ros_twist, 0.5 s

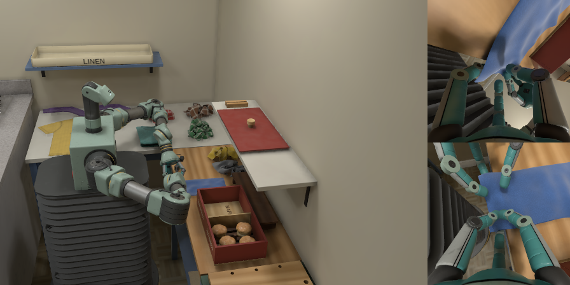R 365 -56 16, 15 70 -69, 77 -52 -36, 0, tips 0 -4 148, 6 4 148, -9 8 148. L 365 10 24, 15 -70 -70, 92 -16 36, 29, tips 0 23 146, 19 -11 146, -19 -11 146. Base. Camera 127 -1621 1156, 22 85 -49, 97 -22 4

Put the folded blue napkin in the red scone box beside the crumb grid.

right_twist: {linear: {x: 0.000, y: 0.000, z: 0.000}, angular: {x: 0.00, y: 0.00, z: 0.00}}
right_gripper: {position: 0.030}
right_thumb: {thumb_x: 0.000, thumb_y: 0.000, thumb_z: 0.000}
right_index: {index_x: 0.000, index_y: 0.000, index_z: 0.000}
right_middle: {middle_x: 0.000, middle_y: 0.000, middle_z: 0.000}
left_twist: {linear: {x: 0.000, y: 0.003, z: 0.007}, angular: {x: 0.00, y: 0.00, z: 0.00}}
left_gripper: {position: 0.035}
left_thumb: {thumb_x: 0.000, thumb_y: 0.000, thumb_z: 0.000}
left_index: {index_x: 0.000, index_y: 0.000, index_z: 0.000}
left_middle: {middle_x: 0.000, middle_y: 0.000, middle_z: 0.000}
cmd_vel: {linear: {x: 0.000, y: 0.000}, angular: {z: 0.000}}
